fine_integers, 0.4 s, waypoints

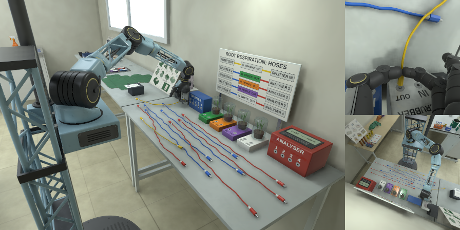R 817 463 40, 2 28 -96, -6 96 27, 0, tips 0 -13 158, 30 95 177, 0 8 161, -30 94 176. Base. Camera -23 -839 659, 46 78 -43, 86 -51 0
81654,46269,3976,-876,30853,4329,0,0,-1301,15811,3034,9482,17656,0,819,16061,-3034,9420,17591,0,0,0

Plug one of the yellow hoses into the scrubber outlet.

82276,46229,4626,-884,30844,4325,0,0,-131,15093,3034,9529,17583,0,-1056,14824,-3034,9425,17585,1,0,0
